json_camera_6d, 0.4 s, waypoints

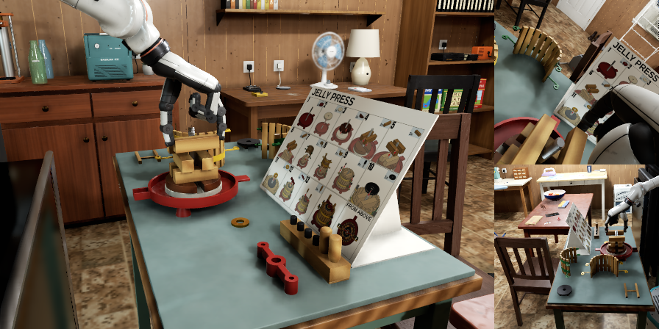R -119 -67 944, 1 95 30, 92 -13 36, 67, tips 21 7 177, 22 127 178, 9 64 89, -14 60 80, -31 59 73. Base. Camera 414, 0 -95 -31
{"arm": {"position": [-0.119, -0.067, 0.944], "rotation": [-0.387, -0.277, 0.880, 0.922, -0.129, 0.365], "gripper": 0.067, "thumb": [0.021, 0.007, 0.177], "index": [0.022, 0.127, 0.178], "middle": [0.009, 0.064, 0.089], "ring": [-0.014, 0.060, 0.080], "little": [-0.031, 0.059, 0.073]}, "base": [0.000, 0.000, 0.000]}

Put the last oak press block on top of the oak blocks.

{"arm": {"position": [-0.121, -0.068, 0.947], "rotation": [-0.388, -0.283, 0.877, 0.922, -0.125, 0.367], "gripper": 0.051, "thumb": [0.022, 0.023, 0.177], "index": [0.022, 0.112, 0.179], "middle": [0.009, 0.064, 0.089], "ring": [-0.014, 0.060, 0.079], "little": [-0.031, 0.059, 0.073]}, "base": [0.000, 0.000, 0.000]}
